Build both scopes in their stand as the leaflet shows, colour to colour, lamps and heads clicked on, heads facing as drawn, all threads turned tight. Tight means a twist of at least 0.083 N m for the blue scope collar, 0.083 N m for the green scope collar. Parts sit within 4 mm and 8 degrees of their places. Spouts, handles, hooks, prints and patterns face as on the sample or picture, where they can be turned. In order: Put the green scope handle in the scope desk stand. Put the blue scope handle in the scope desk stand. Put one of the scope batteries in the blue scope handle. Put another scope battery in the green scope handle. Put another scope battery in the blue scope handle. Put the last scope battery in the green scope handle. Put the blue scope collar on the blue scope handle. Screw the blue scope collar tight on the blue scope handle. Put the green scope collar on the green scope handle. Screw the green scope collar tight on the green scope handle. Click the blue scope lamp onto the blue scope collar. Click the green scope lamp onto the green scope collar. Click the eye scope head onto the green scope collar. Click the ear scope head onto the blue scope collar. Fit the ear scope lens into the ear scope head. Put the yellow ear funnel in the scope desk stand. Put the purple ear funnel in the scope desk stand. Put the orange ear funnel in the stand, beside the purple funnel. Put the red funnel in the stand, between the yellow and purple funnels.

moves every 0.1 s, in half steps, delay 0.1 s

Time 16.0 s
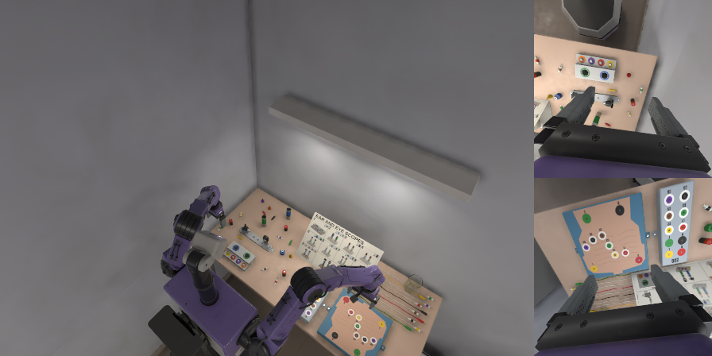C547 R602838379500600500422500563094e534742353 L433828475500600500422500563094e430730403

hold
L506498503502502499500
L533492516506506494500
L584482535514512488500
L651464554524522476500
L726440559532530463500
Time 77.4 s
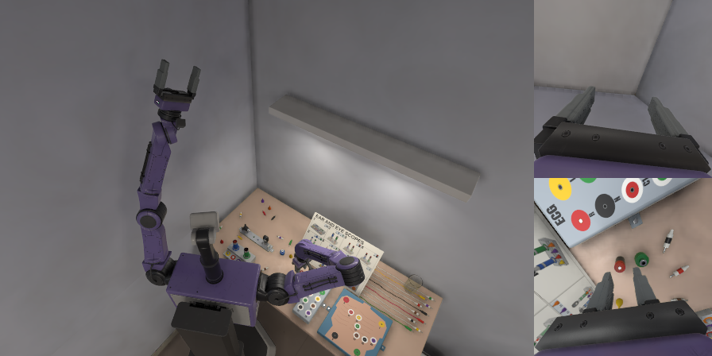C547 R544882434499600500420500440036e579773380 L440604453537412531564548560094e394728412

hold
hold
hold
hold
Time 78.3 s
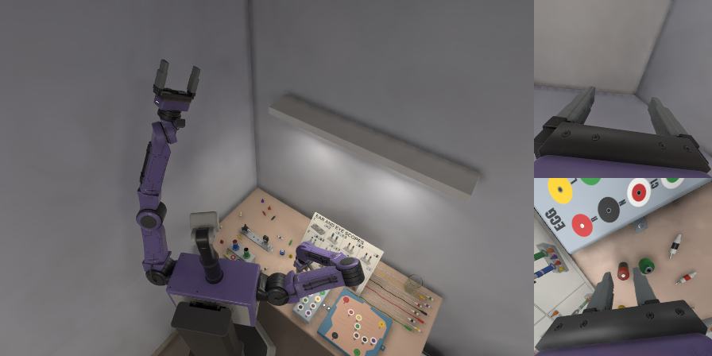C547 R546886434500600500421500439036e580775380 L440604453537412531564548560094e394728412

R500518500
hold
R500502500
hold
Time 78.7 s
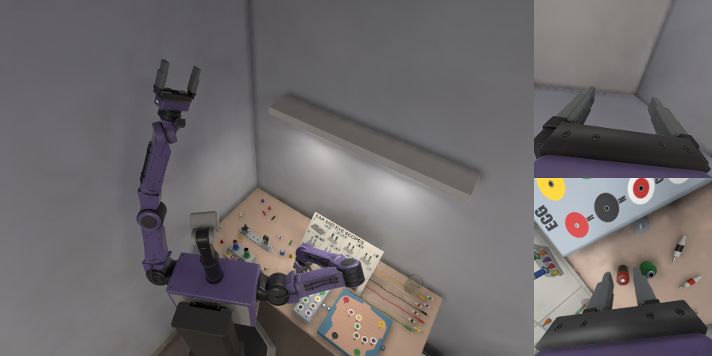C547 R546889433500600500421500439036e581779381 L440604453537412531564548560094e394728412

hold
R500500500500500500464
hold
hold
hold
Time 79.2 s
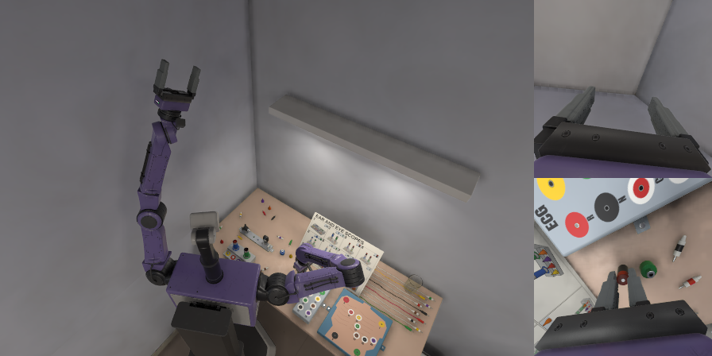C547 R546889434500600500421500439020e581779381 L440604453537412531564548560094e394728412

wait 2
R492480502
R480458506
R449444518e487466523
R414440530e479464554
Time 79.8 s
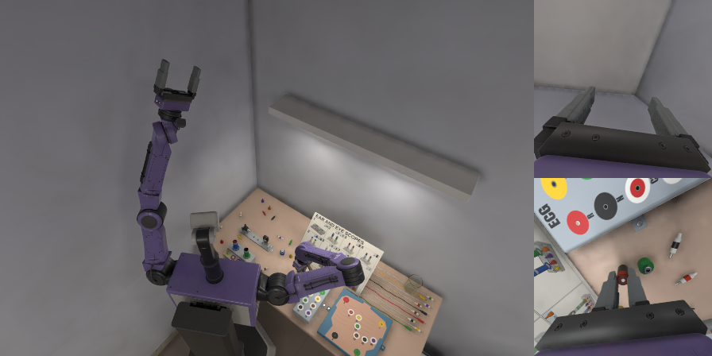C547 R544885434500600500421500439020e580777381 L440604453537412531564548560094e394728412

R388446536e465460588
R373450542500500500500e449452608
R367456543e435452616
R362456543e424454613
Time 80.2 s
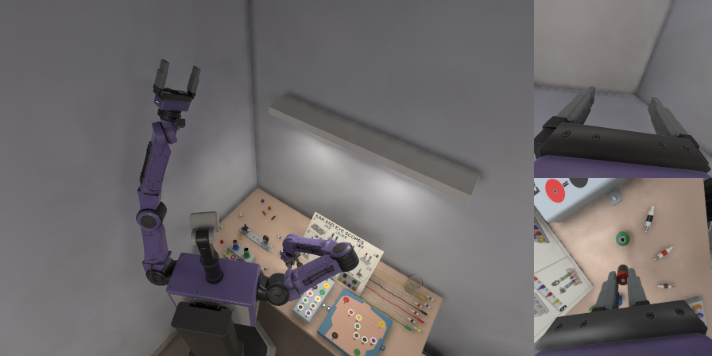C547 R527877440501600500421501439020e575770393 L440604453537412531564548560094e394728412

R361458541e416458606
R361456541e410462595
R364456542e405468586
R364456542e402472576
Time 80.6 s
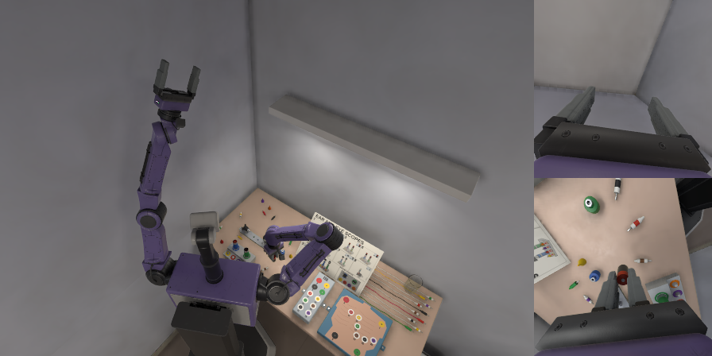C547 R505870447501600500421501439020e562762411 L440604453537412531564548560094e394728412

R364458542e402478567
R364458542e403484560
R376462539
R392470535
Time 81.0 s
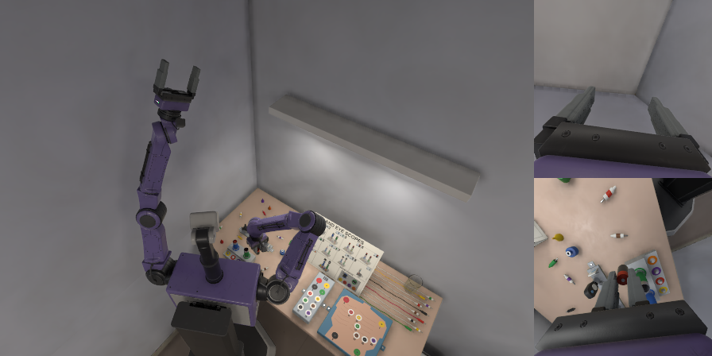C547 R484863454501600500421501439020e545758423 L440604453537412531564548560094e394728413

R421486526
R449502518
R473508510
hold
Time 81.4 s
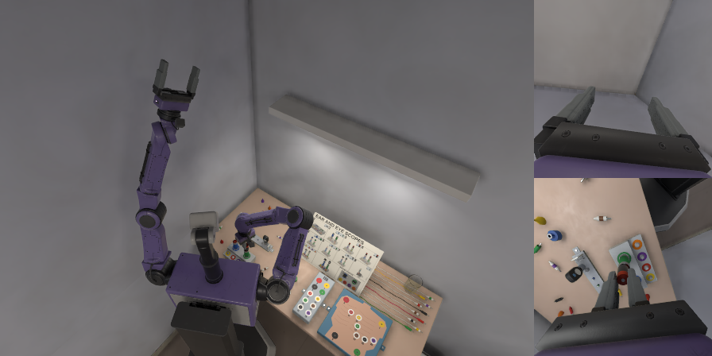C547 R471861458501600500421500439020e534757429 L440604453537412531564548560094e394728413

hold
hold
hold
hold
hold
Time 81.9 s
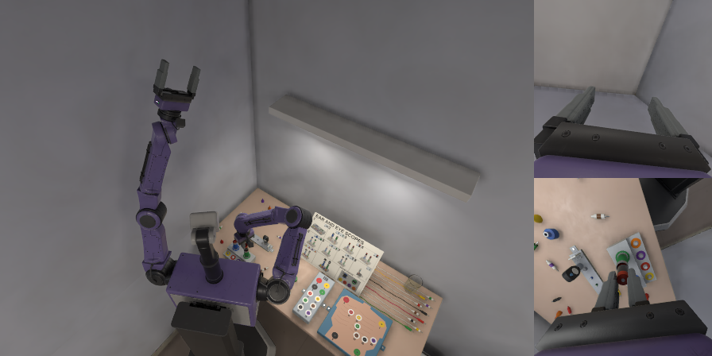C547 R470861458500600500421500439020e532758430 L440604453537412531564548560094e394728413

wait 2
R501504502
R502508504
R502512504
R501514502
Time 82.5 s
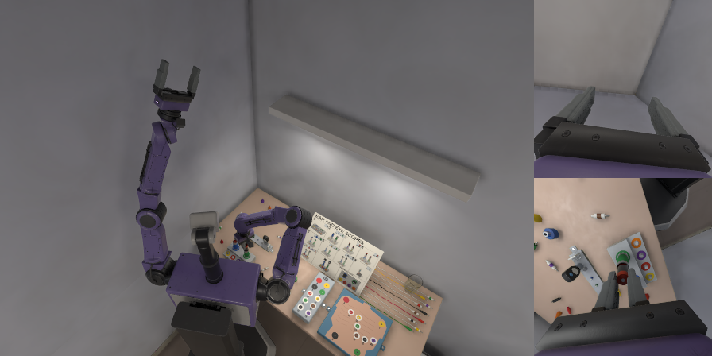C547 R470862459500600500421500439020e532758430 L440604453537412531564548560094e394728413

R501514502
R502514499
R500514500501500502500
R500514500e504512507
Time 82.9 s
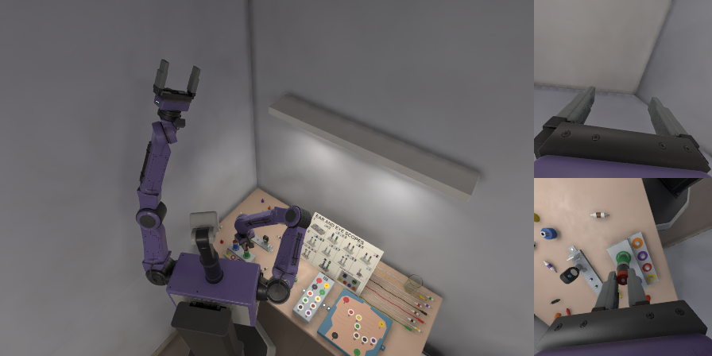C547 R470865459500600500421500439020e531759431 L440604453537412531564548560094e394728413

R500514500
R500514500
R500514500
R499514498
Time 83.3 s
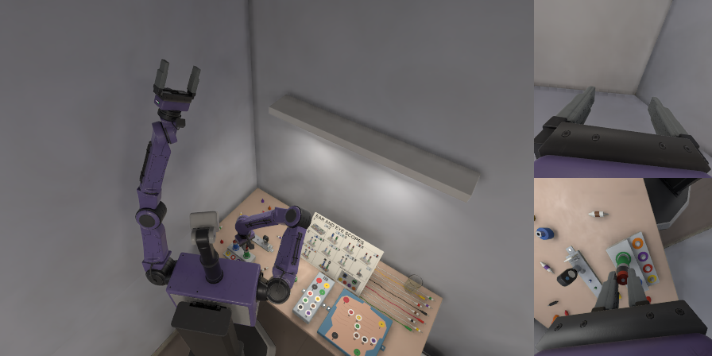C547 R470867459500600500421500439020e532761432 L440604453537412531564548560094e393728413

R500514500
R500514500
R500514500
R500512500
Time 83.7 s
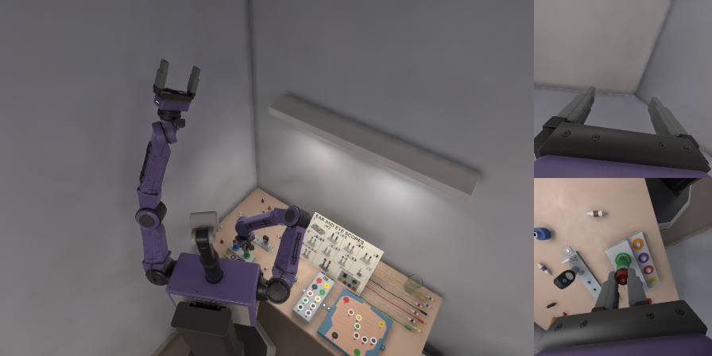C547 R470870459500600500421500439020e531762433 L440604453537412531564548560094e393728413

R500508500
R500504500
hold
hold
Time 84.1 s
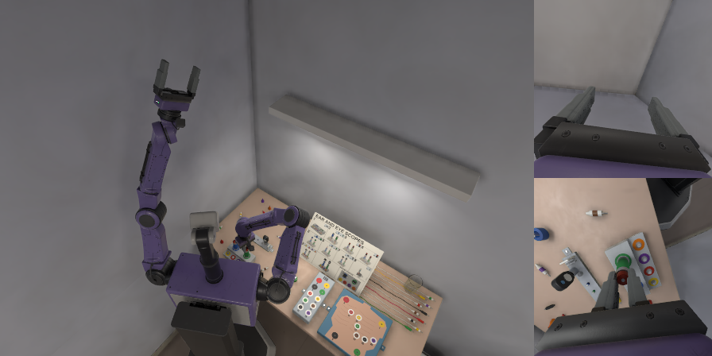C547 R470871459500600500421500439020e530763433 L440604453537412531564548560094e393728413

R500500500500500500516
hold
hold
hold
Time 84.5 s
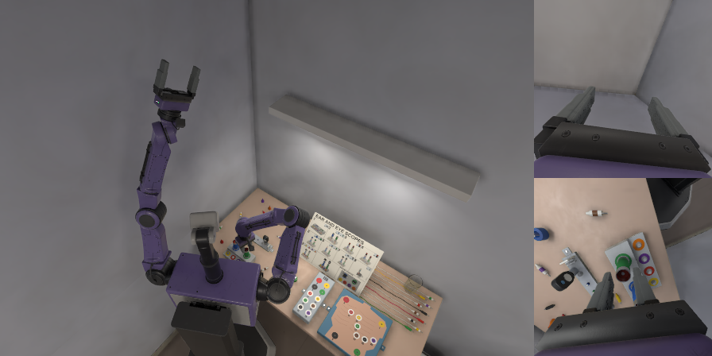C547 R470871459500600500421500439036e530763433 L440604453537412531564548560094e393728413

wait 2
R500478500500500500506
R507458501500498500500
R540456506500488500500e549488472
R578472511499476498500e578504468
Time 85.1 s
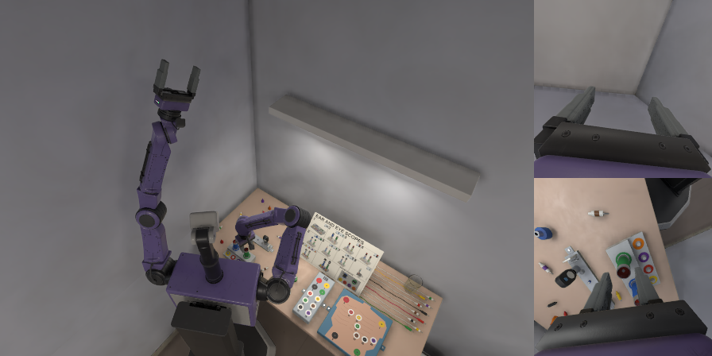C547 R471867459500600500421500439042e531761432 L440604453537412531564548560094e393728413

R609502517499468498500e598524467
R626528520500464500500
R630548520500462500500
R630556520499462498500e590554464
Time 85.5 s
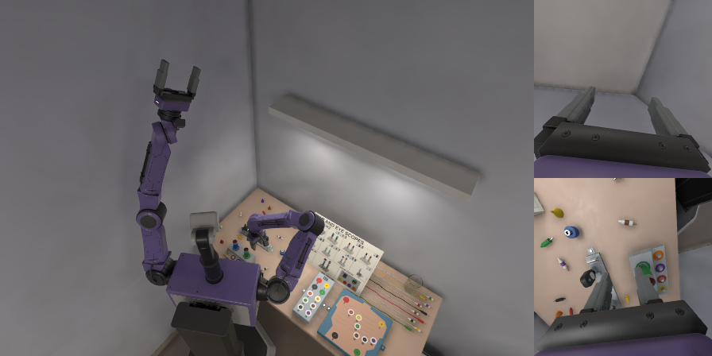C547 R488867462499600500433500426042e545763427 L440604453537412531564548560094e394728412

R627558519499462498500
R627556519499462498500
R618554517500466500500
R602550514500470500500
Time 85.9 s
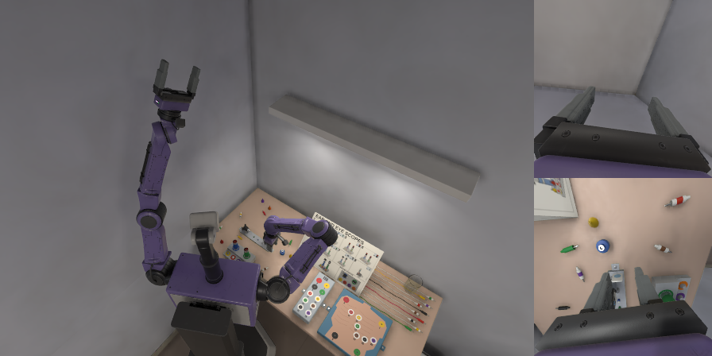C547 R509877465500600500450499413042e559772421 L440604453537412531564548560094e394728412

R572546512502478499500e533538480
R545538508501486497500e519530492
R520526503
hold
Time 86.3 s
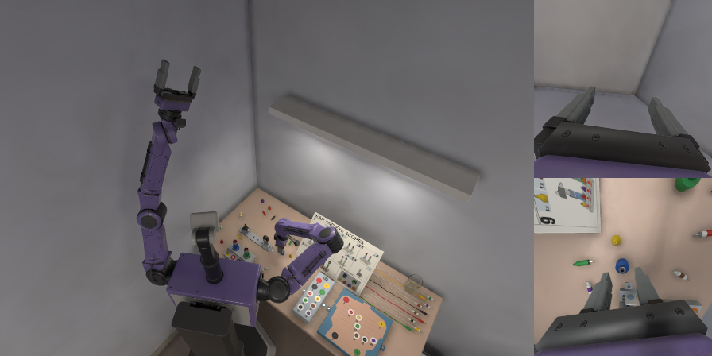C547 R520884467500600500461500408042e566779417 L440604453537412531564548560094e394728412

R502504499
hold
hold
hold
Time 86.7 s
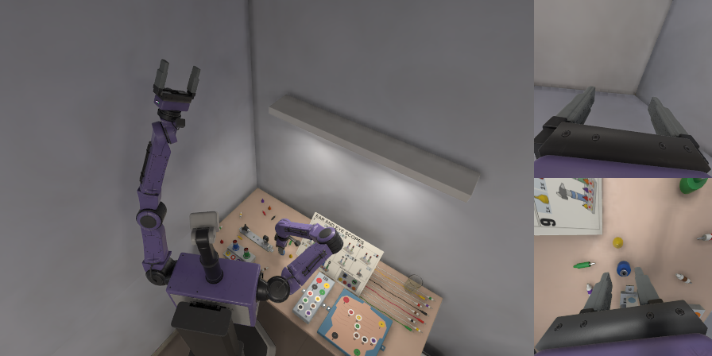C547 R521885467500600500462500408042e566780417 L440604453537412531564548560094e394728412

hold
R497514499
R497528499
R499540498
R499544498
